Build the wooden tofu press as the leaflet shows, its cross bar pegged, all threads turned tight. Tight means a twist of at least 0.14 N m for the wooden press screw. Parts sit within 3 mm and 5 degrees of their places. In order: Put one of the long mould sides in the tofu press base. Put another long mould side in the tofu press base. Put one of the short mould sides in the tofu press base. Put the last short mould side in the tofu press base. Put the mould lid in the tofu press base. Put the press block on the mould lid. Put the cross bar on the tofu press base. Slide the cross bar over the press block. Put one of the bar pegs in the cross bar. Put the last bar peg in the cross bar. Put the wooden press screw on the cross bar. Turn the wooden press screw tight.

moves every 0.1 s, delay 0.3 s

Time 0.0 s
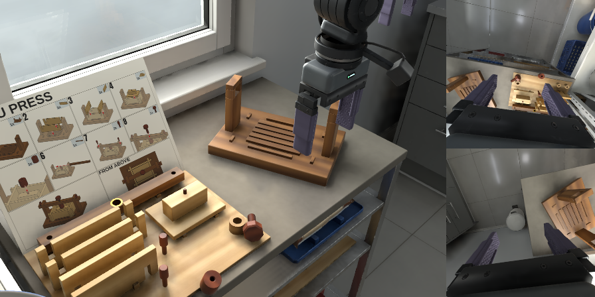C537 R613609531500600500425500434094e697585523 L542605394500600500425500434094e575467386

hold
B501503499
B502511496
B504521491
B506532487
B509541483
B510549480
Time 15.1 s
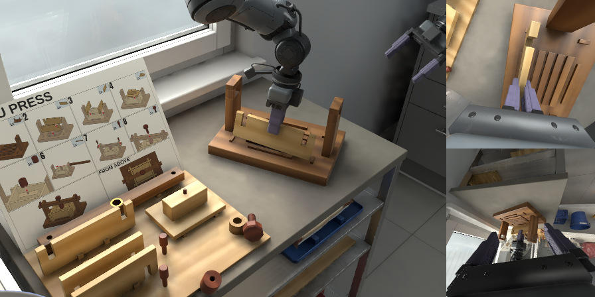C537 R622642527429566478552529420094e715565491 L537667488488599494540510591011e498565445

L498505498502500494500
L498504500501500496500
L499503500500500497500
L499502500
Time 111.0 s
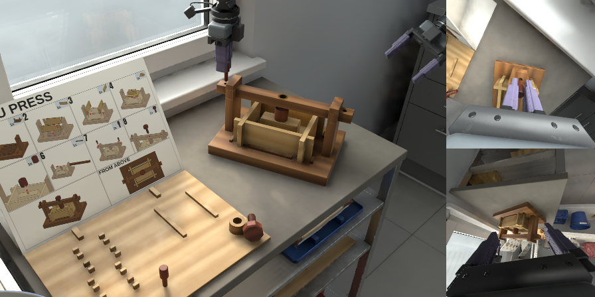C537 R622642527429566478552529420094e715565491 L504640518499600500540500591015e484533459

L500504500
hold
hold
hold
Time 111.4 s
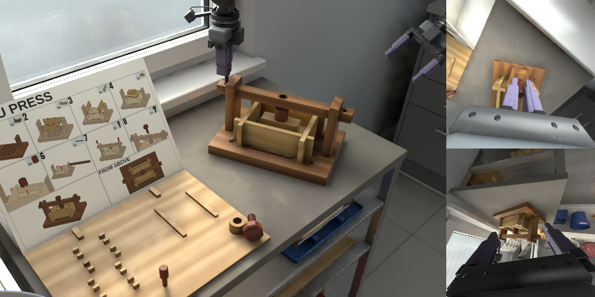C537 R622642527429566478552529420094e715565491 L505642519500600500541500591015e485534459

L500506500
L500512500
L500515500
L500513500
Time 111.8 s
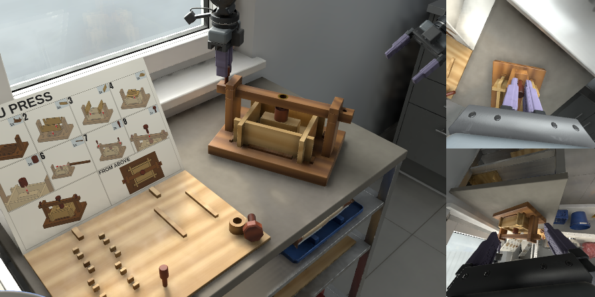C537 R622642527429566478552529420094e715565491 L504643519500600500541500591015e485535459

L500508500
hold
L500500500501500500500
hold
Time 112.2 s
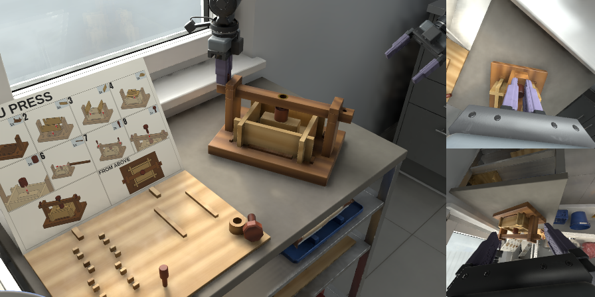C537 R622642527429566478552529420094e715565491 L504649519500600500541500591015e487538460

hold
L500500500500500500523
hold
hold
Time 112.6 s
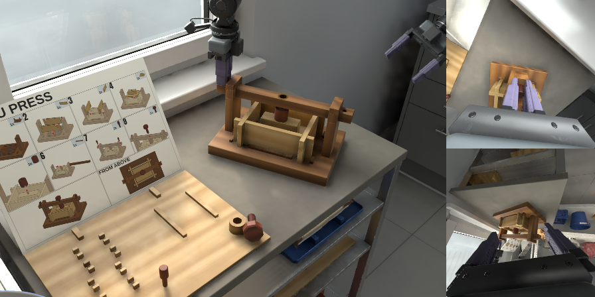C537 R622642527429566478552529420094e715565491 L504649519500600501540499591015e487538460

hold
hold
hold
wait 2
L500491500
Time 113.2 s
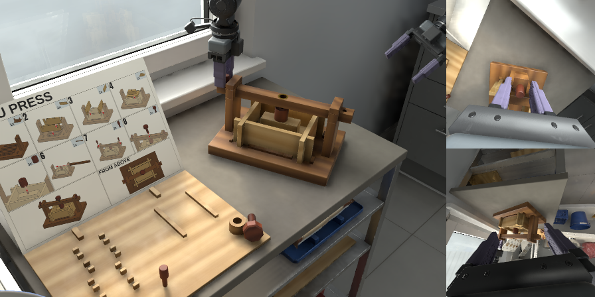C537 R622642527429566478552529420094e715565491 L504649519500600501540499591038e487538460

L500481498
L497473490
L495472480e480481482
L493484467499499500500
L491497456
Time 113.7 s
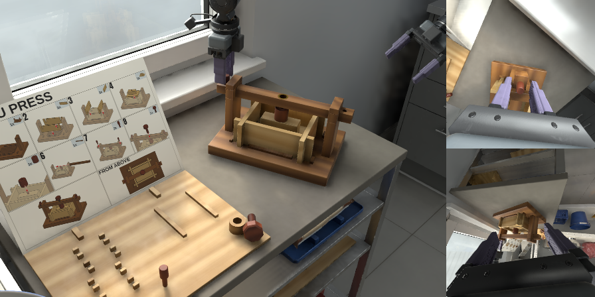C537 R622642527429566478552529420094e715565491 L505644518500600501541499591038e483534457

L490506450
L490508450500499500500
L490509451
L490509450500499500500
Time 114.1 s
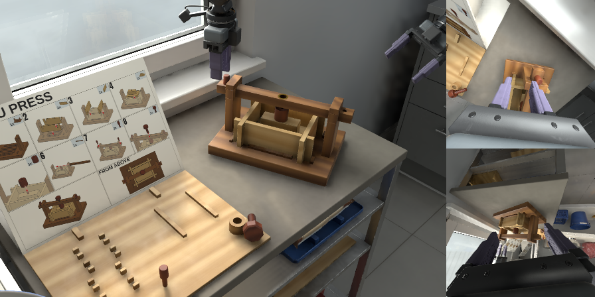C537 R622642527428566478552530420094e715565491 L502638504500600501540500592038e476530447

L490509450500498499500
L490509451
L490509452500499500500
L490509451
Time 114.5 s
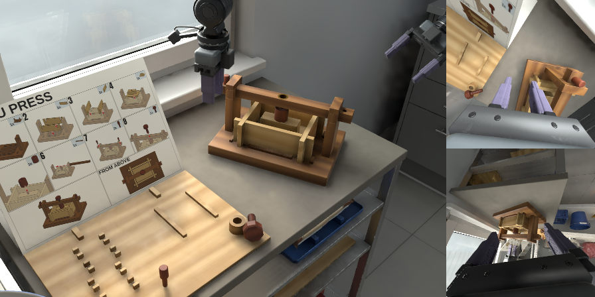C537 R622642527429566478552529420094e715565491 L497641482499600501538500592038e469529427

L490509450499499500500
L490509451
L490509451500499500500
L489508450
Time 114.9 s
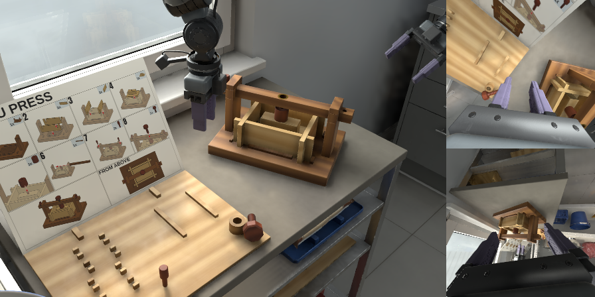C537 R622642527429566478552529420094e715565491 L493645460500600501537499593038e467527409

L490508451500499500500
L490509451
L490509451500499500500
L490508450500498500500
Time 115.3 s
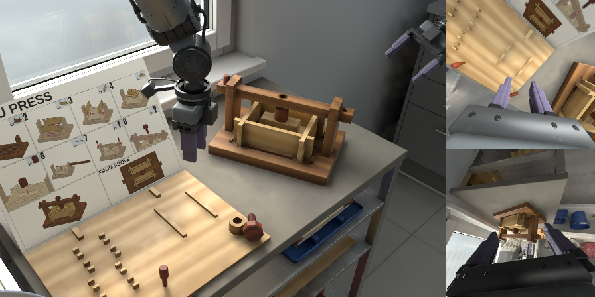C537 R622642527429566478552529420094e715565491 L488649438500600500535500594038e469522392

L490508451
L490509451
L490509452500499500500
L490511453
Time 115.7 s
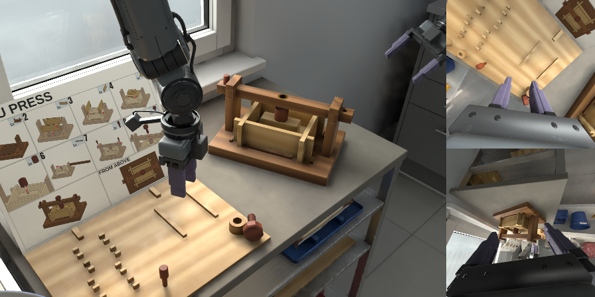C537 R622642527429566478552529420094e715565491 L483654413500600500533500594038e472516379

L492518462500499500500
L494524473
L497524485
L499519495
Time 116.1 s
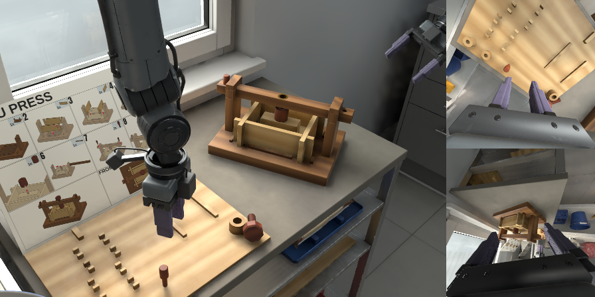C537 R622642527429566478552529420094e715565491 L479659391500600499532501595038e473516376

L500511499
hold
L500500500
hold
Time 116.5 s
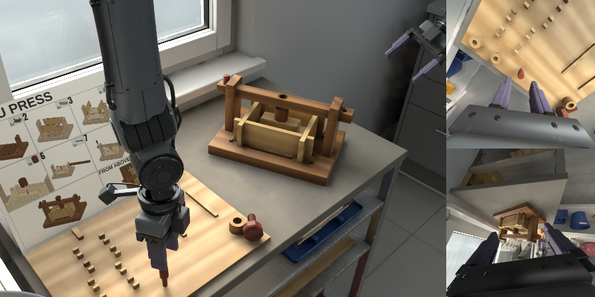C537 R622642527429566478552529420094e715565491 L478668386500600500532500595038e473523381

hold
hold
L500506500501499500500
L500513501
L501518500
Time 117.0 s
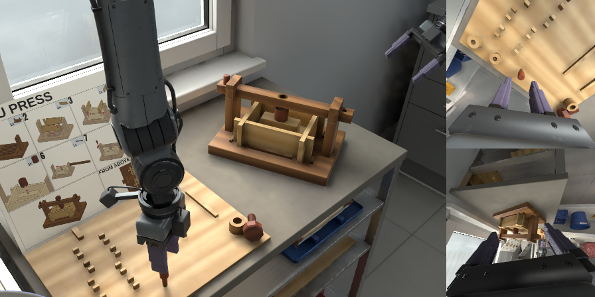C537 R622642527429566478552529420094e715565491 L478669386500600500532500595038e473523381

L500520500
L500518500
L500514500
L500507500
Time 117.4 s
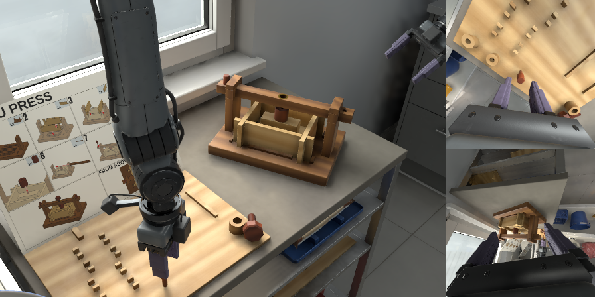C537 R622642527429566478552529420094e715565491 L478674386500600501531499595038e473528383

L500502500
hold
hold
L500500500500500500462
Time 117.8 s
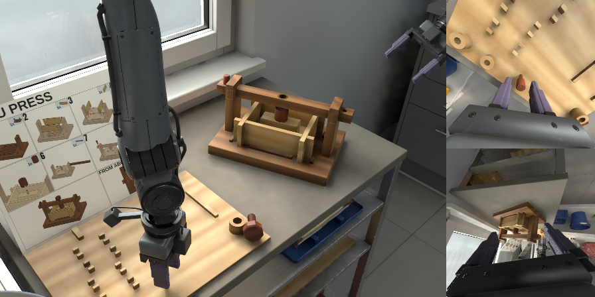C537 R622642527429566478552529420094e715565491 L478680386500600500531499595038e474534386

hold
hold
hold
hold
hold
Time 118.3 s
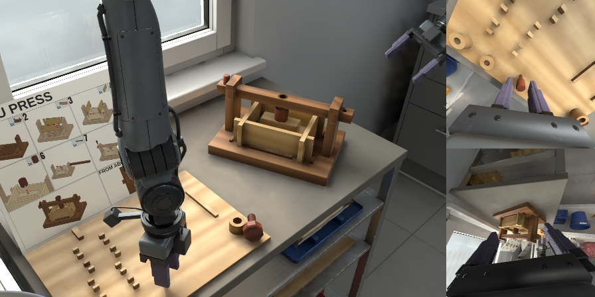C537 R622642527429566478552529420094e715565491 L478680386500600500531500595018e474534386

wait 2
L500491500
L502481501
L507473506
L514470514500501500500
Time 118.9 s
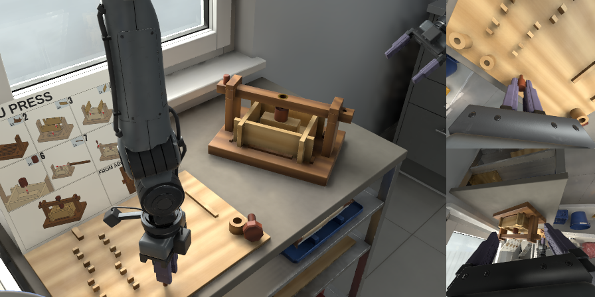C537 R622642527429566478552529420094e715565491 L478679386500600500531500595015e474533386

L523475523
L531482530
L535486534500501500500
L536486535
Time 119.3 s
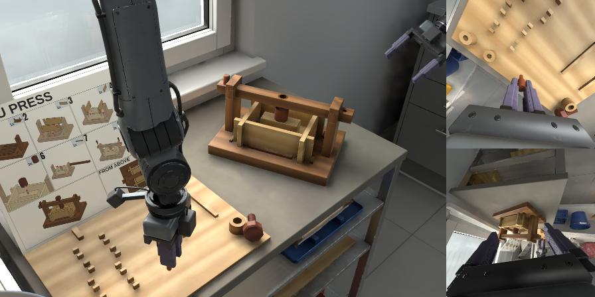C537 R622642527428566478552529420094e715565491 L482667390500600500532500595015e473522380

L536486534500501499500
L536487535
L535487535500501500500
L535486535
